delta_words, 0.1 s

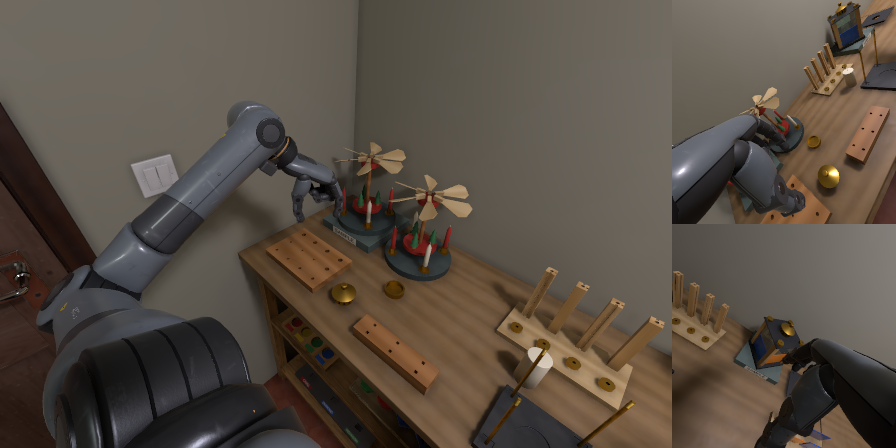R 554 322 0, 0 100 0, 81 0 59, 96, tips 17 -13 122, 29 106 123, 6 107 125, -18 107 121. L -38 357 535, 1 100 -1, -93 0 -36, 39, tips 17 -8 124, 27 -84 125, 6 -44 75, -13 -40 67. Base. Head 54 36. Camera 1471, 0 59 81, 100 0 0

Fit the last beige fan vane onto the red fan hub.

done
